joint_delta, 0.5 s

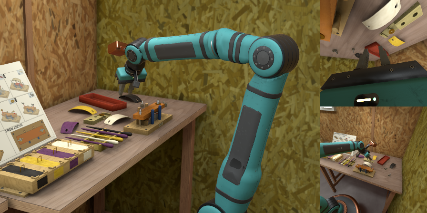R joints 34 -18 119 -17 47 29, 475 -332 117, 33 -47 -82, 81 58 -1, 29. Camera 78 1524 590, 13 -95 -27, -99 -14 3

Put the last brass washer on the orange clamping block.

R428570498431461635500
